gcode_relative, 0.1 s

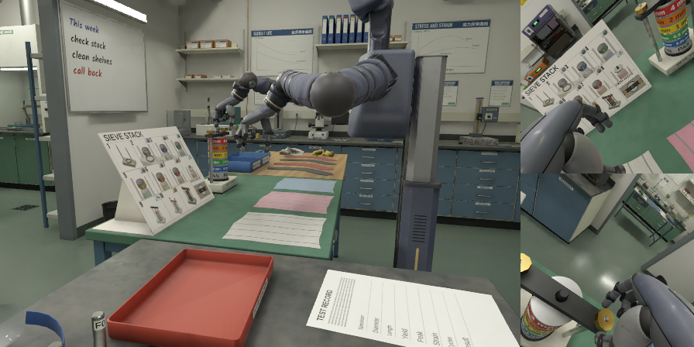R 651 -129 1072, 0 1 -100, 100 -2 0, 21, tips 11 21 124, 19 71 126, 6 45 70, -10 42 62, -22 41 56. L 409 249 1033, 0 0 -100, -100 1 0, 55, tips 15 -12 124, 24 -82 126, 6 -82 125, -10 -41 66, -22 -39 59. Base. Camera 117 1311 1150, 25 -95 -18, -97 -25 1

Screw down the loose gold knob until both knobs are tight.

T1 G91 G1 X0.0 Y0.0 Z0.0 A0.0 B0.0 C0.0 S10.7
T1 M100 (thumb) -2.8 3.2 0.2
T1 M100 (index) 2.8 -3.4 0.1
T2 G91 G1 X0.0 Y0.0 Z0.0 A0.0 B0.0 C0.0 S55.3
